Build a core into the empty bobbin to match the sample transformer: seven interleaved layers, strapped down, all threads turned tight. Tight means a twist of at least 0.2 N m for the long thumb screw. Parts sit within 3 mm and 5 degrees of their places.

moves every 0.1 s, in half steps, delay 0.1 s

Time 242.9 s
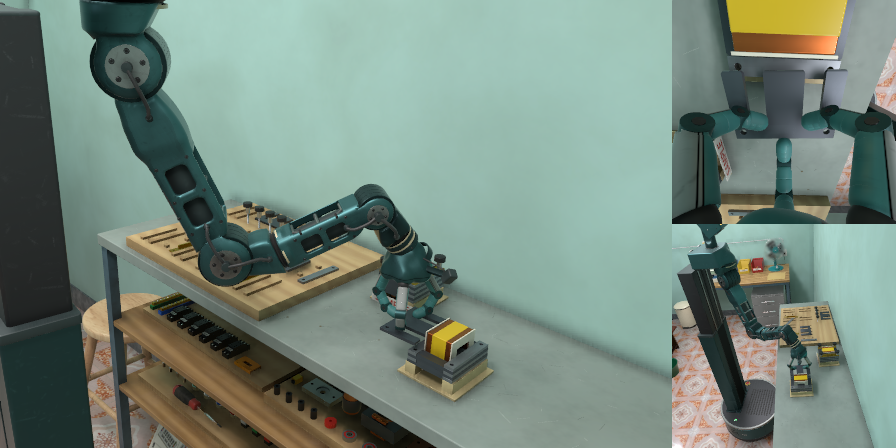C521 R534649516502600498405502469033t500471637i526515637m486508636e454612502

Ri478484483m518490487
Ri478484483m518490487
Ri478484483m518490487
Ri478484483
Ri478484483
Ri478484483
Ri478484483
Ri479484483m517490488
Ri479484483
R500500500i479484483
R501502499i479484483
R503506497501502499500i479484483
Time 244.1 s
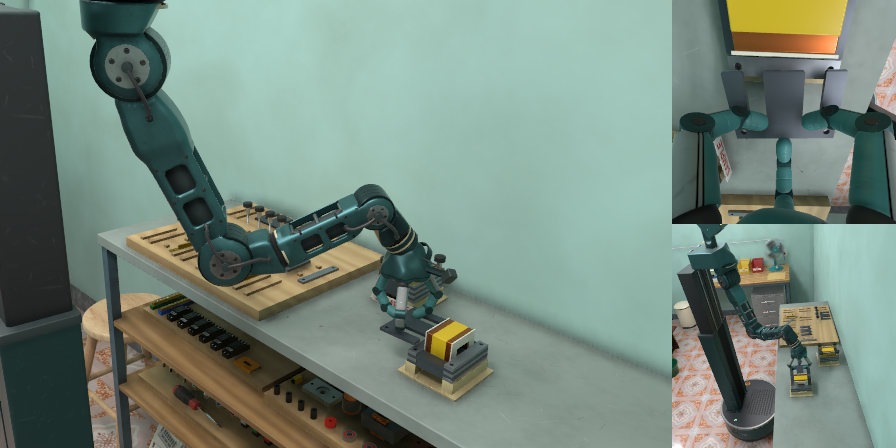C521 R534649517503600498405502468033t500471638i526515637m486508636e454612502

R506508497503502500500i479484483m517491488
R507510496501504501500i479484483
R510506493500504500500i479484483
R511504491500504500500i479484483
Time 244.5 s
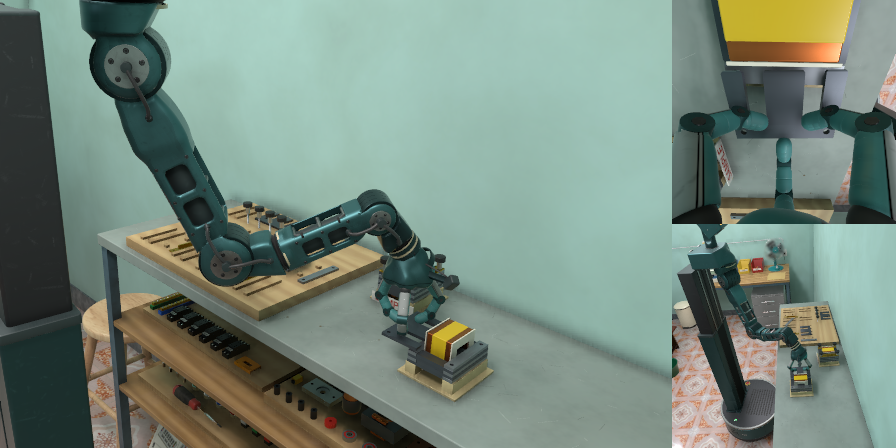C521 R536651516502600499404501471033t500471638i526515637m486508636e454612502

R510500493i479484483
R508498494500502497500i479484483
R505498494i479484483
R503498497i479484483m517491489
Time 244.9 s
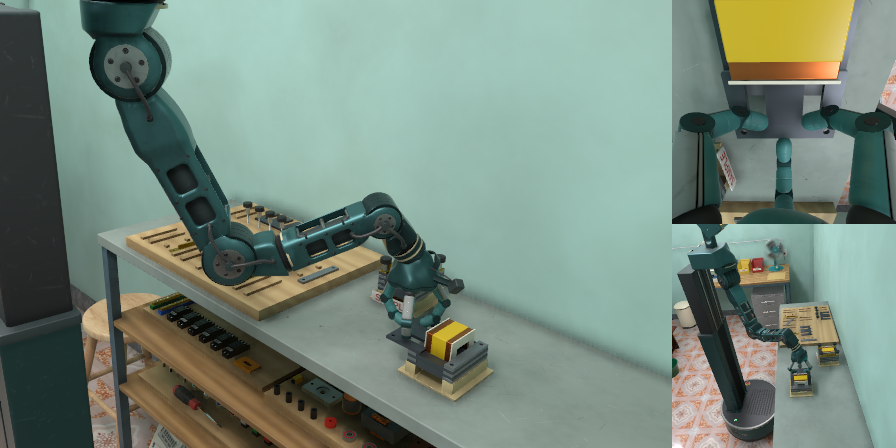C521 R538652514503600499404502472033t500471638i526515637m486508636e456611502

Ri479484483m517491489
Ri479484483m517491489
Rt500520484i479484482m517491488
Ri479484482m517491488
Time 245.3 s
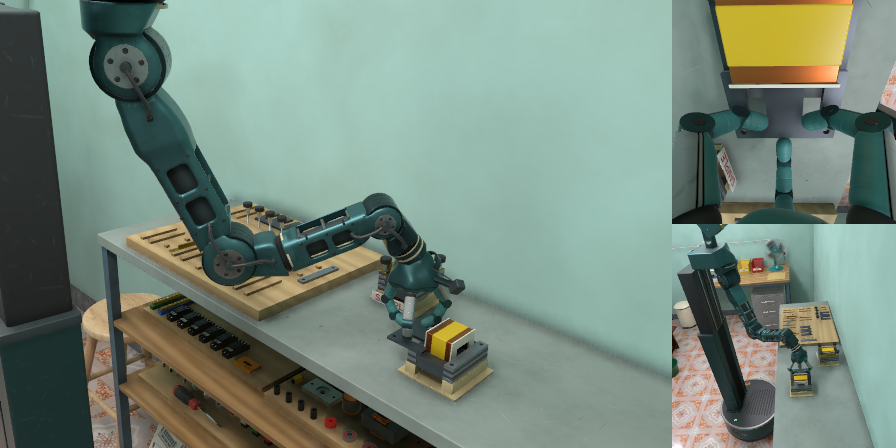C521 R538652514503600499404502472033t500471637i526515637m486508637e456611502

Ri479484482m517491488
Ri479484483m516491489
Ri479484483
R497498500i479484483
Ri479484483
Ri479484483
R500498500i479484483
Ri479483483
R503498497i479483483
R504498496i479483483
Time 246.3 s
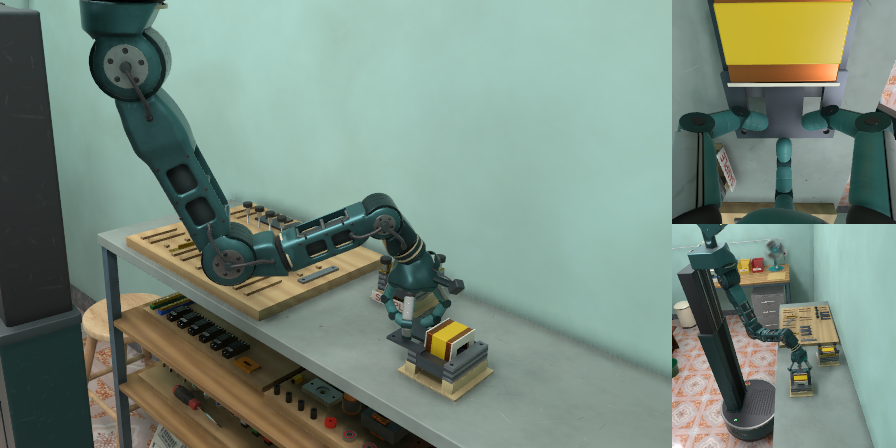C521 R538652514503600499404502472033t500471637i526515637m486508637e456611502

R508498491i479483483
R514498488500502500500i479483483m516492489
R515498487i479483483
R515498487i479483483
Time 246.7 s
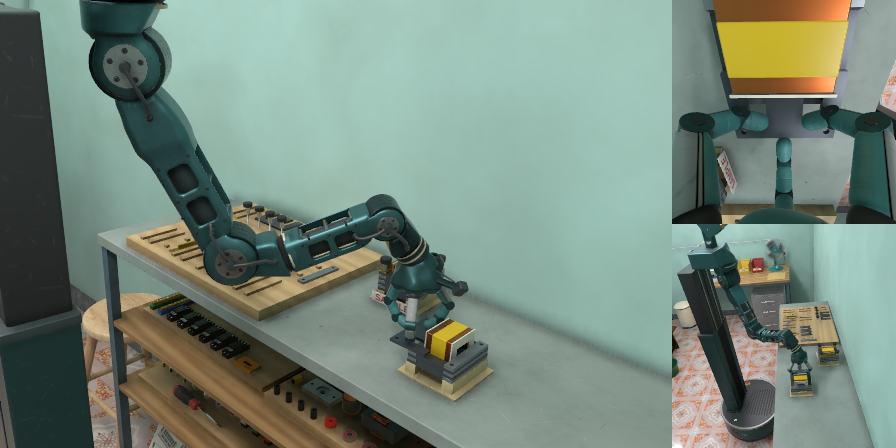C521 R540652512503600499404502473033t500471637i526515637m486508637e457611501

R511498488i479483483
R507498493i479483483
Ri479483483
Ri479483483m516492490
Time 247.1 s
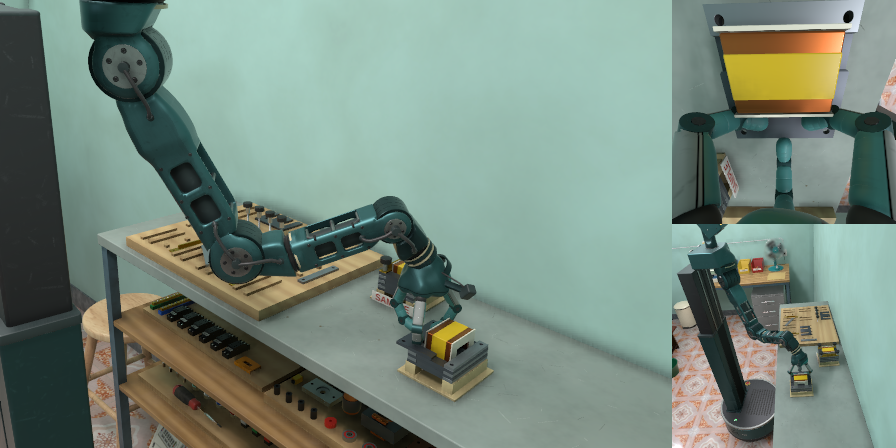C521 R542652510502600499404502473033t500471637i526515637m486508637e460610500

Ri479483483m516492490
Ri479483483m516492490
R500500500500500500500t500516488i483487488m512494492
Rt500506497i494495497m504498498
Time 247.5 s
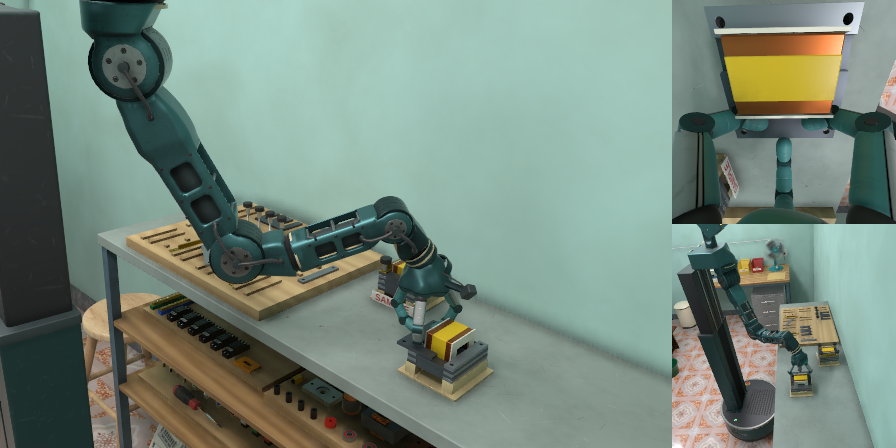C521 R542652510502600499404502473033t500472637i526515637m486508637e460610500

Rt500500501i500500501m499500500
Ri501500500
hold
hold
Rt500500499i499499500m501500500
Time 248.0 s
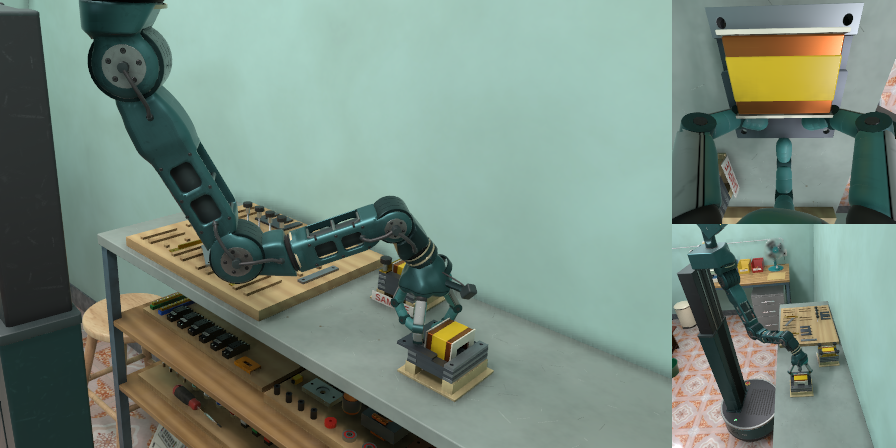C521 R542652510503600499404502473034t500471638i527515637m485509637e460610500

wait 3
R500496500i498499500
R499494501
R494490503i498499499
R489486509501498501500
